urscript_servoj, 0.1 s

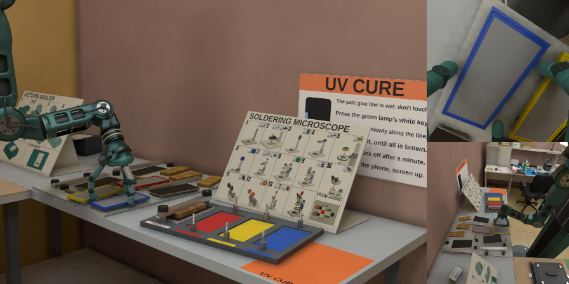R joints 19 -3 104 -38 -88 -109, 343 -161 34, 0 0 -100, 5 100 0, 113, tips 0 -65 152, 56 32 152, -56 32 152. Torso joints 758. Base. Camera -603 -1343 467, 74 64 -18, 66 -75 2
servoj([0.3260, -0.0519, 1.8122, -0.6672, -1.5411, -1.9070])
rq_move(61)
set_thumb([0.000, -0.065, 0.152])
set_index([0.056, 0.032, 0.152])
set_middle([-0.056, 0.032, 0.152])
set_torso([0.758])
set_base([0.000, 0.000, 0.0000])

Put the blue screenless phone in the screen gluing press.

servoj([0.3272, -0.0552, 1.7890, -0.6680, -1.5172, -1.8907])
rq_move(60)
